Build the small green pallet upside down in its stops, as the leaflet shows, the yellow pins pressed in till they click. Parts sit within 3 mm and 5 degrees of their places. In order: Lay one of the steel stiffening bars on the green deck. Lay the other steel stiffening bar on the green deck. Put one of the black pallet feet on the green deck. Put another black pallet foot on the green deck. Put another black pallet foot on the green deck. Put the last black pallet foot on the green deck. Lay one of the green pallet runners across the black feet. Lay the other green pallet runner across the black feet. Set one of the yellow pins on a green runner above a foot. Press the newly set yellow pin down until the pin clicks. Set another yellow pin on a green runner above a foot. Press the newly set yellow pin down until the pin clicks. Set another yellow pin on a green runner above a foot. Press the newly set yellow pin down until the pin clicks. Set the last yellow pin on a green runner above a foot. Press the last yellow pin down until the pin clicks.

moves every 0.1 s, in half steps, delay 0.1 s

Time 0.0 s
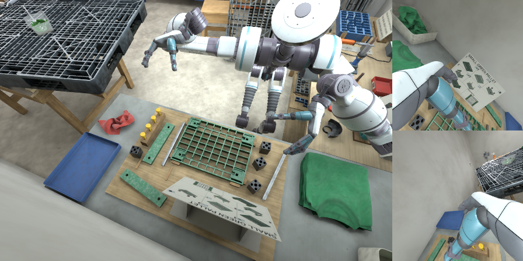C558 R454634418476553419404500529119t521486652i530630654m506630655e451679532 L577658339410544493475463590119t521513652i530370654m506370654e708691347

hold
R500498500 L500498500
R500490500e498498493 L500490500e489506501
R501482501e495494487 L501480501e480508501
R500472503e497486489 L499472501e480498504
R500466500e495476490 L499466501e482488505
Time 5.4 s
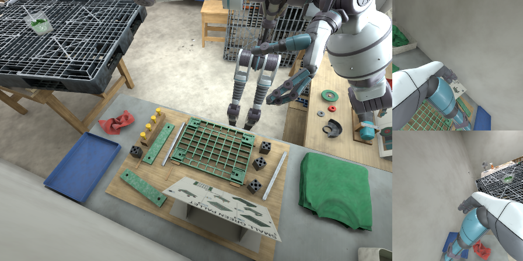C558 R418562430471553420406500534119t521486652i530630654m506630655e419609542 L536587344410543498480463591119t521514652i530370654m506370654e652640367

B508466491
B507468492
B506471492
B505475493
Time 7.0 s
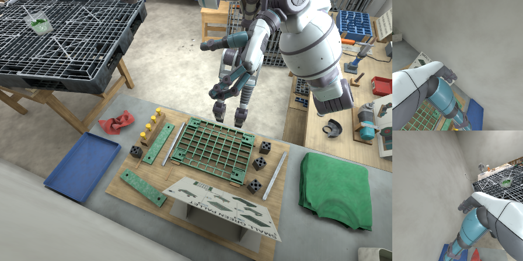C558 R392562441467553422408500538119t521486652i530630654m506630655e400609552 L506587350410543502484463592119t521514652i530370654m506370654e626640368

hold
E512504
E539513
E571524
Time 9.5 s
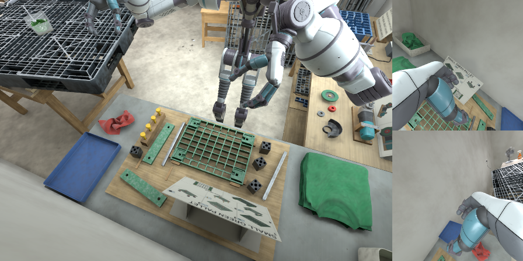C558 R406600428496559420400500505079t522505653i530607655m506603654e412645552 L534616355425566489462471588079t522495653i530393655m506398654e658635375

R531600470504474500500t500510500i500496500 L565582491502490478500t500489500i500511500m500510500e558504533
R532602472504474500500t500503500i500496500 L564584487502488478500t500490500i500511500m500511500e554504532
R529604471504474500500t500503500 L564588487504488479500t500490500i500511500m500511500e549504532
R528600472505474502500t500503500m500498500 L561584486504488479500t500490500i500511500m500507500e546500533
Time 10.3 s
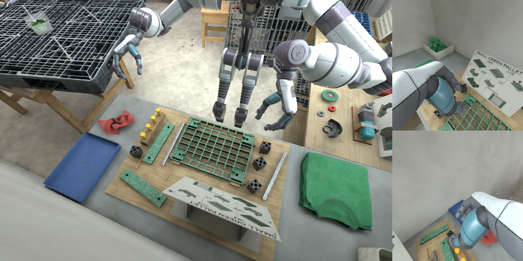C558 R420648415527566430407500463059t522519653i530598655m506598654e434668565 L564657349453587484440482578031t522469654i529418655m506419655e682637391

R522604474505474502500 L556590478507488480500t500499500i500502500m500501500e522506522
R519608477505474502500 L554592478507488480500t500496500e516508519
R515606479503474503500 L553590477507490480500t500490498i500505499m500503499e510510515
R512598482503476503500 L551592476507490480500t499500500i500499500m500499500e504514511
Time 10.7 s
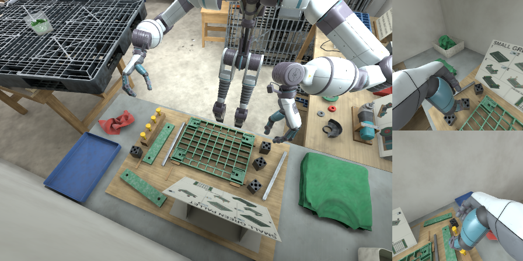C558 R425670411539569439416500446061t522517653i530599655m506599654e436667569 L577676344468594486432488572022t522463653i529422654m506421654e686638395

R507590486503480501500 L547594473510488481500t499501500e499518509
R504564490503484501500 L544592470510488481500e491520506
R502544495503490501500 L542596470510488481500e486522503
R499524498503494501500 L538600470510490481500e480528499
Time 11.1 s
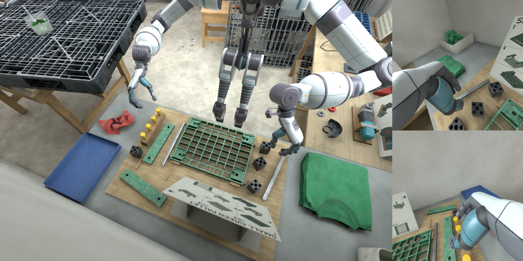C558 R427684409545571445423500436062t522517653i530599655m506599654e435665569 L586694339481598490425492566024t521464653i530420654m506420654e686641397

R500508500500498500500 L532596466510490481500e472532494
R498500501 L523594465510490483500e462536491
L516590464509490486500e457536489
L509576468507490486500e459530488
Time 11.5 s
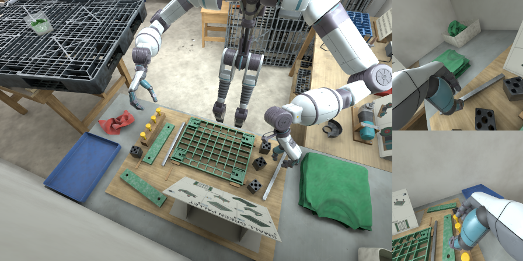C558 R427686409546571446424500435062t522517653i530599655m506599654e434664570 L593718331495600498419497559024t521464653i530420654m506420654e678649395

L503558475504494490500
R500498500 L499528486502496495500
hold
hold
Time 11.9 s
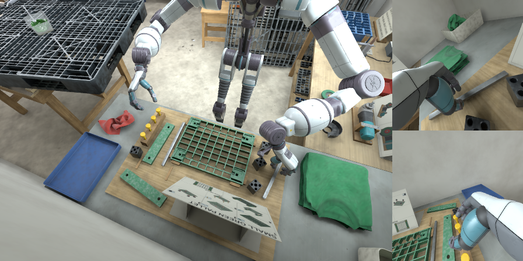C558 R427686409546571446424500435062t522517653i530599655m506599654e434664569 L594726328500600501417499556024t521464653i530420654m506420654e672653394

hold
hold
L504496509t500503500i500497500m500498500
L508492520m500497500
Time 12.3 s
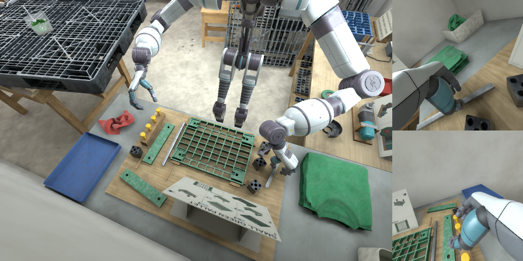C558 R427686409546571446424500435062t522517653i530599655m506599654e434664570 L594726328500600501417499556024t521464653i530420654m506420654e673653394

L514492535
L520496544
L519504542500502500500
L514508535
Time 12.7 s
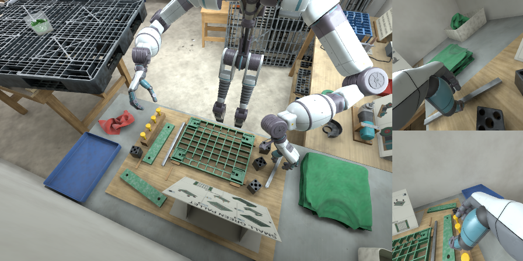C558 R427686409546571446424500435062t522517653i530599655m506599654e434664570 L598725337500600500418500557030t521467653i530417654m506417654e679652398

L508506520
hold
hold
hold
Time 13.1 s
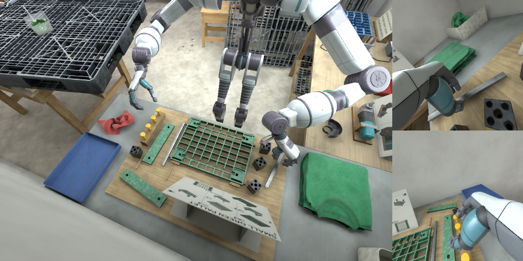C558 R427686409546571446424500435062t522517653i530599655m506599654e434664570 L599725340500600501418500557030t521467653i530417654m506417654e680652399

hold
L501500504t500497500i500503500m500503500
L504500509t501491499i500505499m500503500e504494499
L506502515t500499500i500501500m500501500
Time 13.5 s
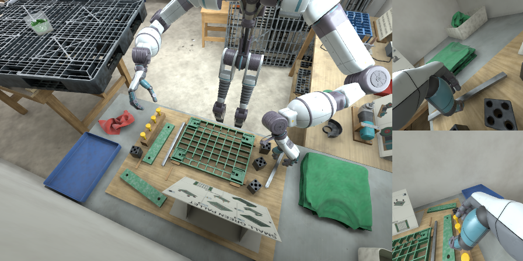C558 R427686409546571446424500435062t522517653i530599655m506599654e434664570 L599725341500600501418500557024t521464653i530420654m506419654e681651399

L506500515t501497500i500502500m500501500
L504500509t501487496i500509497m500505498
Lt500499500i500501500m500501500
Lt499505501i500497501
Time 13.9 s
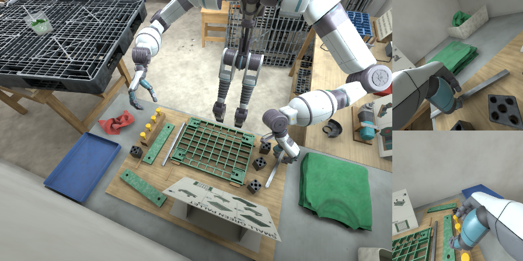C558 R427686409546571446424500435062t522517653i530599655m506599654e434664570 L600725343500600501418500557012t522456651i530425653m506422653e682651400

hold
L500502500
L500508500
L500516500
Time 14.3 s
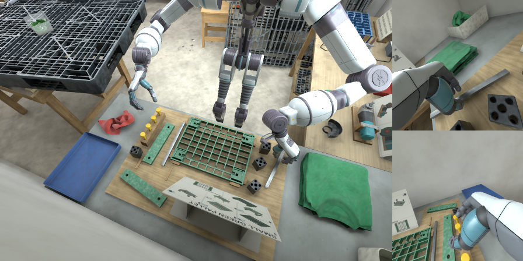C558 R427686409546571446424500435062t522517653i530599655m506599654e434664570 L600726343500600501418500557023t521464653i530420654m506420654e682651400

L500526500
L500530500
L500526500
L500516500
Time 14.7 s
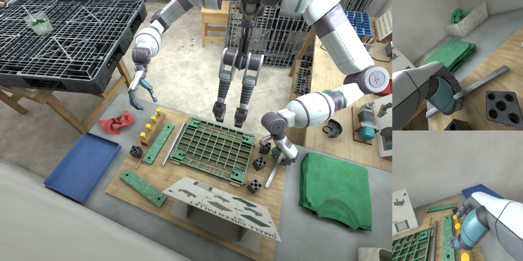C558 R427686409546571446424500435062t522517653i530599655m506599654e434664570 L600731343500600501418500557023t521464653i530420654m506420654e681653400

hold
hold
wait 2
Lt501497500i500503500m500503500
Lt501496500i500504500m500505500
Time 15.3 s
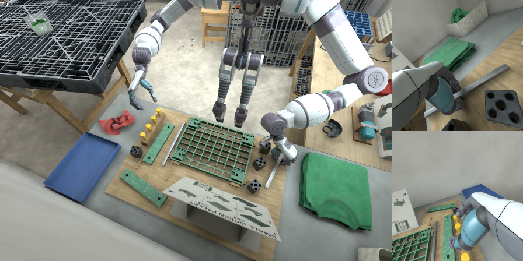C558 R427686409546571446424500435062t522517653i530599655m506599654e434664570 L600732342500600501418500557023t521464653i530420654m506420654e681654401

Li500505500
Lt500497500i500505500m500505500
L498504501502500499500t500497501i500506500m500499500
Li500506500
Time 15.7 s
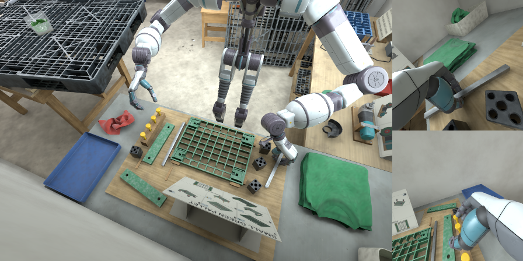C558 R427686409546571446424500435062t522517653i530599655m506599654e434664570 L600732342500600500418500557015t522460653i530424655m506425655e681653401

Lt500502500i500507500
Lt500496498i500505498m500503499
L499506503t501487496i500509496m500506499
Lt502478493i500512494m500508497
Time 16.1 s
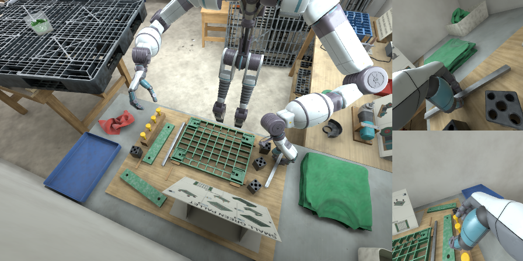C558 R427686409546571446424500435062t522517653i530599655m506599654e434664570 L600732342501600501418500557012t521459653i530427655m506426654e680654401

L498500501t502479493i500514495
L498494501
L498478501
L499460498i499514495e508480493
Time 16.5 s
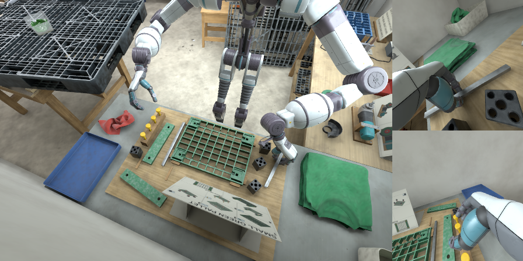C558 R427686409546571446424500435062t522517653i530599655m506599654e434664570 L600731343501600501418500557011t522458653i530427655m506426654e680654401

L495444498500504500500e508474488
L487432499500512500500e508472488
L471428498500520500500e502476484
L451428496500528500500e491480478
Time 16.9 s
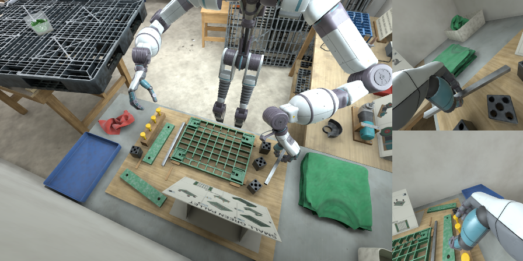C558 R427686409546571446424500435062t522517653i530599655m506599654e434664570 L598719342501600501421500562011t522458653i530427655m506426654e682649399

L429438496500534500500e476490471
L413448494500536500500e463496467
L405464493501538502500e454502465
L398472491501538502500e448506467
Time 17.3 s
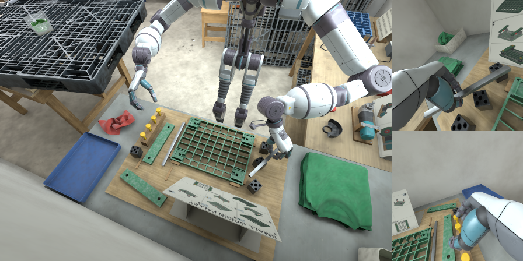C558 R427686409546571446424500435062t522517653i530599655m506599654e434664569 L579706341501600501442500581011t522458653i530427655m506426654e674647391

L396480492500538500500e444508467
L394484493499540503500e442506467
L396496494501540502500e443510471
L396502492501538502500e442510474
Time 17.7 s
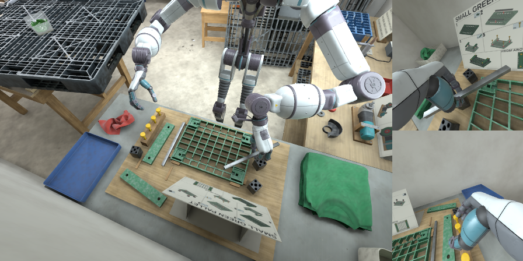C558 R427686409546571446424500435062t522517653i530599655m506599654e434664569 L560703339501600501464499593011t522458653i530427655m506426654e665648385

L393502491499538503500e438506475
L394510493499538503500e440506479
L396518494499540503500e441508481
L398524493499540503500e441508483
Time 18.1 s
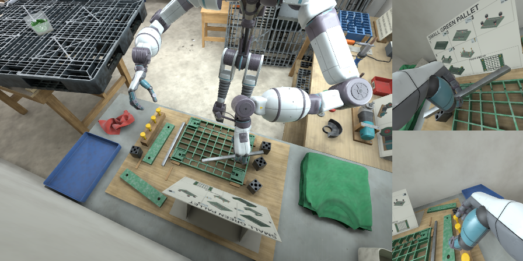C558 R427686409546571446424500435062t522517653i530599655m506599654e434664569 L537704338501600501492499600011t522458653i530427655m506426654e651649379

L403534494501538502500e445510487
L407542494501538502500e447512491
L421550495499536503500e458512497
L438558497500532504500e470514501
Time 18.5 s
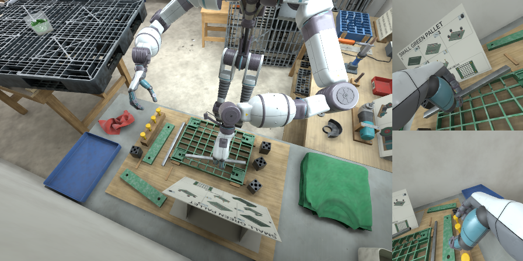C558 R427686409546571446424500435062t522517653i530599655m506599654e434664569 L514713336502600501524499597011t521458653i530427655m506426654e635652376

L458550497500526504500
L478540500501518502500
L491524499501510502500
hold
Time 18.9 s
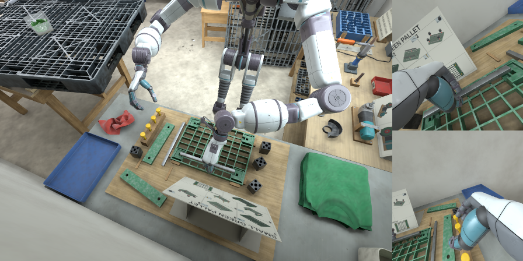C558 R427686409546571446424500435062t522517653i530599655m506599654e434664570 L508721336501600500537499593011t522458653i530427655m506426654e632653376

hold
hold
L504502500501498504500
L507504501
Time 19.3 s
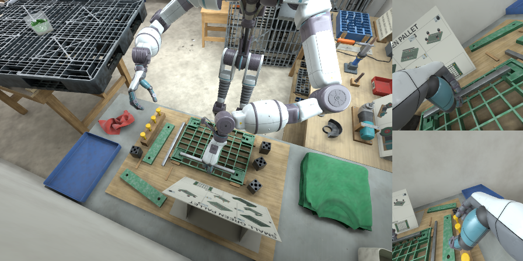C558 R427686409546571446424500435062t522517653i530599655m506599654e434664570 L508722336500600501538499593011t521458653i530427655m506426654e633654377

L509504501501500504500
L506502500
L503504501501500502500
L501506502
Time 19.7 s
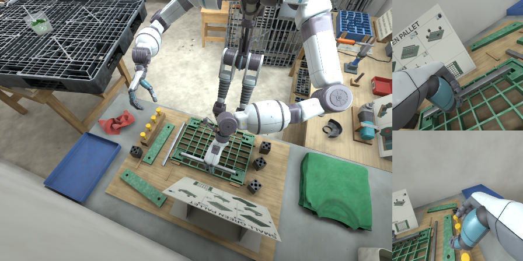C558 R427686409546571446424500435062t522517653i530599655m506599654e434664570 L509723336498600502538499593011t521458653i530427655m506426654e635654377

L500508500
L500508500
L500508500
L500508500
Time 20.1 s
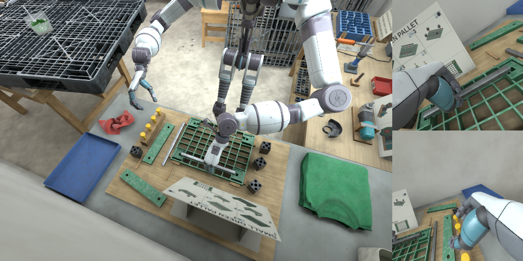C558 R427686409546571446424500435062t522517653i530599655m506599654e434664570 L509725336498600502538499593011t521458653i530427655m506426654e635655378

hold
hold
Lt502481494m501507498
hold
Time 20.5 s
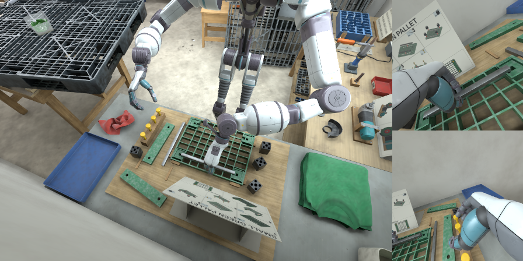C558 R427686409546571446424500435062t522517653i530599655m506599654e434664570 L509726336498600502538499593011t521458653i530427655m506426654e634656378

hold
L502502499
L502504499
L500510500
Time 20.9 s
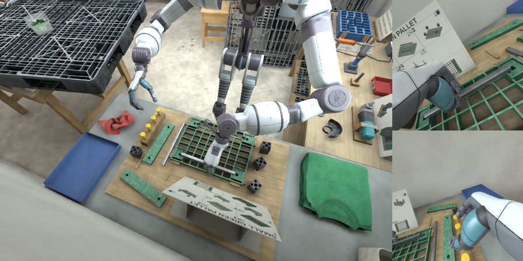C558 R427686409546571446424500435062t522517653i530599655m506599654e434664570 L509726336498600502538499593011t522458653i530427655m506426654e635656378

L498514501
L500514500
L500510500500500500500
L500508500
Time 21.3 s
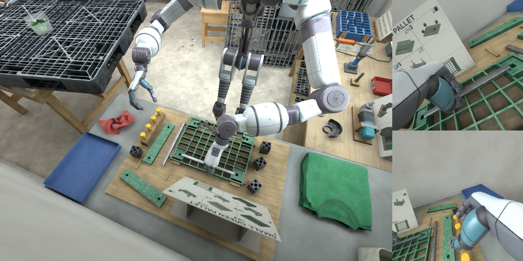C558 R427686409546571446424500435062t522517653i530599655m506599654e434664570 L509729336498600502538499593011t522458653i530427655m506427654e634657379

hold
hold
R508494499499502498500t500504500i500496500m500497500 Lt501490497i500507497m500503498
R520488501500502496500t500507500i500493500m500493500 Lt500499500i500501500m500501500
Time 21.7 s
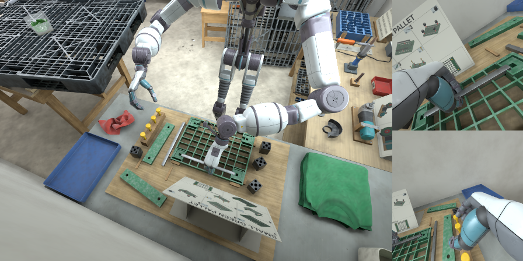C558 R428686409546570446423500436060t522518653i530598655m506599654e434665570 L509729336498600501537500593011t522458653i530427655m506427654e634657379

R542488503500504494500t500510500i500490500m500490500 Lt500501500i500499500m500499500
R564494503500508489500t500511500i500490500m500489500 Li500499500
R585508503499510487500t500509500i500495500m500495500 Lt500500499i500498500m500498500
R597522505499510486500t500503500i500495500m500495500 Lm500497500
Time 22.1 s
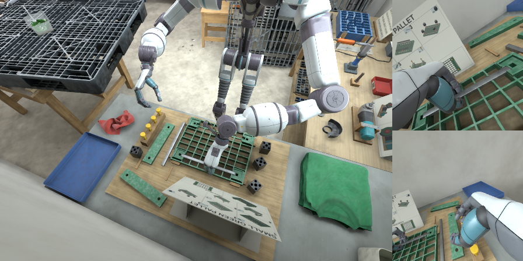C558 R438684409547568444421505439039t522528654i530587655m506587654e439670570 L509729336498600501537500593014t522461653i530426655m506426654e634657379

R601540505499510486500t500499500i500499500m499500500e592566504 L500496500t500502500i500496500m500495501
R597552506499512486500t500509497i500492498m500496499e602562507 L500486500t500503500i500495500m500494501
R590562505498512484500t500502500i500498500m500499500e611558509 L504464499501498504500t500502500m500495501e512482491
R582570506498510484500t500505499i500497500m500499500e618552511 L513446499502496506500e524476490
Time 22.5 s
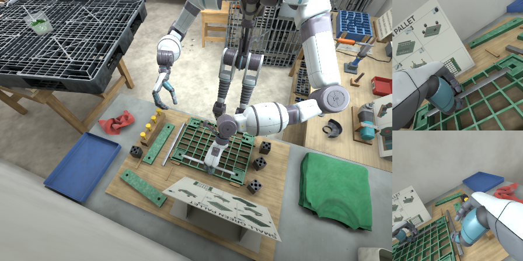C558 R461695411550561438416514447027t522535652i529581654m506584654e465687571 L509726336497600502537499593022t521463653i530421655m506421654e635656378

R571578506499510486500t501512497i500492498m500496499e615540514 L527426498504492509500m500501500e543472494
R563586507499510486500t500501500i500499500m500499500e607528515 L541420501506490515500e560472500
R545580506497510488500t499495502i500504501e585518513 L560416500507488517500i500501500e581468509
R529566503498508490500t499491502e562510510 L575422500507488519500m499500500e595466516
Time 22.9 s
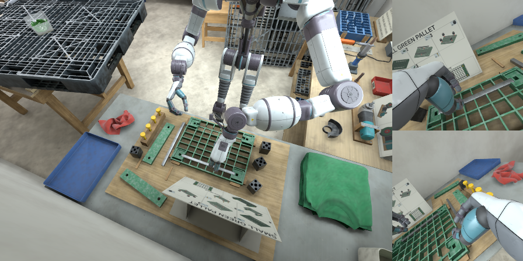C558 R473710412551555434415522452020t522539652i529578654m506582654e483693573 L515711336489599504531500595021t522463653i530421655m506421654e643651378

R514546503500504494500e536506505 L586432500506488519500e605464527
R507526501500502496500e518504501 L594442499506486521500e611464535
R502510499 L601448499506486521500e614458543
L605456499506488519500
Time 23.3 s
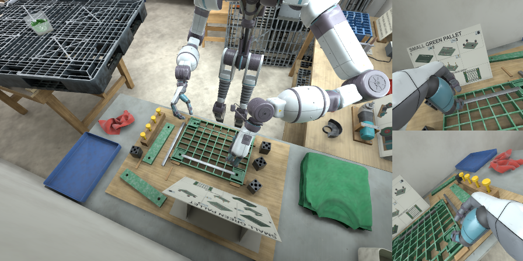C558 R476719412551552432414525455030t521532653i530583655m506583654e493695574 L536695336472596506521500598021t522463653i530422655m505421654e671642385

L608462500506488519500
L610466501506486521500
L610470501504486522500
L612474500502486521500e600422572
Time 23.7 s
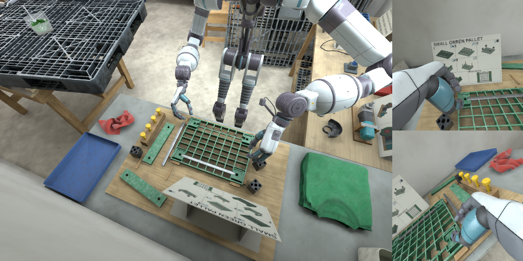C558 R476719412551552432414525455030t521532653i530583655m506583654e492695574 L559687336457590505511500599021t522463653i530422655m505421654e695630399

L611480499502488521500e592412573
L611482499502488521500
R500500500 L614488500502486521500
L615494502502486521500
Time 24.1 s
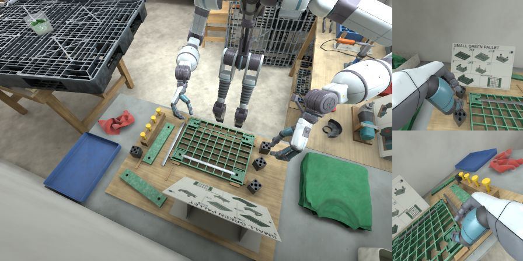C558 R476719412551552432414525455030t521532653i530583655m506583654e492694574 L583683335443582501501500600021t522463653i530422655m505421654e712611415

L610500501500486522500
L603510500499488520500
L584518501500490515500
L565520500501492513500
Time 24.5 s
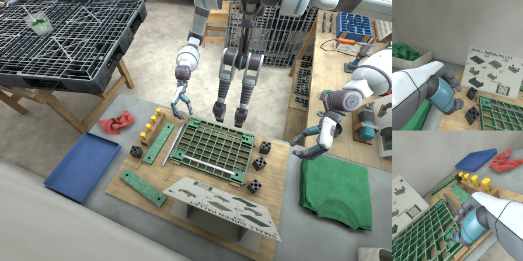C558 R476719412551552432414525455030t521532653i530583655m506583654e493694574 L604684335433574495492500600021t522463653i530422655m505421654e720594427

L537516500501494508500
L517510500500496504500
L504504500
L502502499500500500500
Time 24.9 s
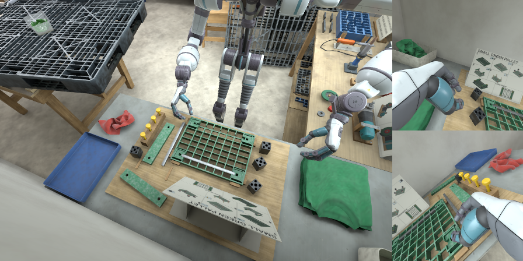C558 R476719412551552432414525455030t521532653i530583655m506583654e493695574 L609686335430571493489499599021t522463653i530422655m505421654e721591428

hold
L500500500
hold
R500506500
R500512500
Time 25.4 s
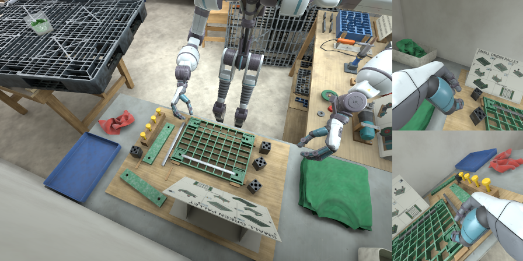C558 R476719412551552432414525455030t521532653i530583655m506583654e493695574 L609686335430571493489499599021t522463653i530422655m505421654e721591428

R500520500
R498526501
R500526500
R500524500
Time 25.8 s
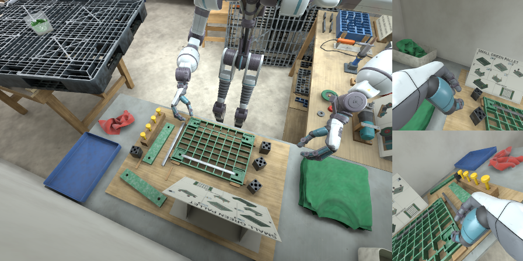C558 R476723412551552432414525455030t521532653i530583655m506583654e493695574 L609686335430571493490499599021t522463653i530422655m505421654e721591428

R498516494
R496506489
R493504481m500502501
R490502476m500503501
